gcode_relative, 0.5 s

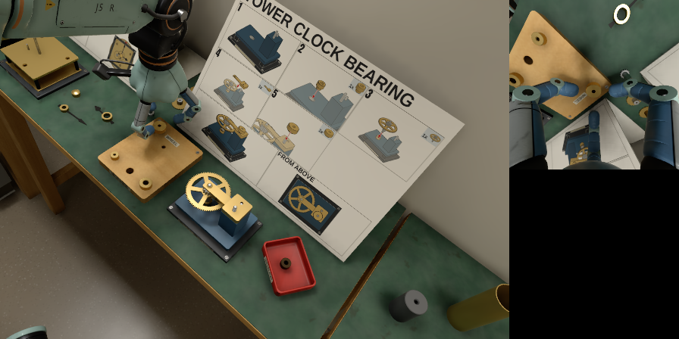R 505 281 42, 0 0 -100, 77 64 0, 48, tips 0 -33 133, 28 16 133, -28 16 133. Base. Camera 361 -188 612, 39 44 -81, 88 -43 19

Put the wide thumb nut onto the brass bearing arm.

G91 G1 X-0.3 Y0.2 Z-17.2 A0.0 B0.0 C0.0 S35.7
M100 (thumb) 0.0 6.5 -0.8
M100 (index) -7.0 -3.7 0.1
M100 (middle) 6.7 -3.9 0.0
